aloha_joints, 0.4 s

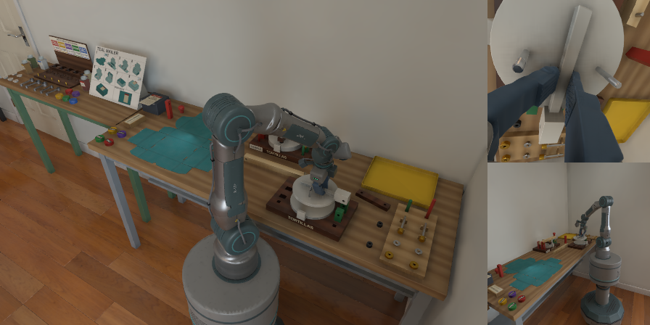R joints 22 -5 131 9 42 57, 397 -119 120, 25 2 -97, 97 9 25, 15. Torso joints 62. Base. Camera -508 -497 987, 60 50 -62, 63 -78 -2
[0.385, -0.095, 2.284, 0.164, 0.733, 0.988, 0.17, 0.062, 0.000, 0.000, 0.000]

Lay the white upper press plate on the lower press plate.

[0.384, -0.092, 2.309, 0.169, 0.713, 0.982, 0.00, 0.062, 0.000, 0.000, 0.000]
